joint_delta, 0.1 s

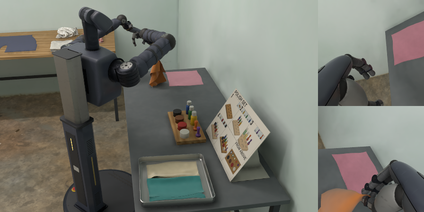R joints 104 3 -104 73 65 -74 85, 651 49 235, 8 -3 -100, 99 -14 9, 0, tips 17 33 124, 24 45 124, 6 43 124, -10 43 56, -22 42 51. L joints 78 41 -57 70 71 -68 1, 710 271 262, 8 -2 -100, -92 39 -8, 50, tips 15 -14 124, 24 -79 126, 7 -80 125, -10 -40 66, -22 -39 60. Torso joints 669. Base. Camera -996 -1266 1070, 68 54 -50, 62 -79 -1

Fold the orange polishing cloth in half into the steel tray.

R504536491586485486551500t500517494i496493497m499494497r500500500l500500500 L481535495581490500553501t500500500i500500500m500500500r500499499l500500500 B500500500
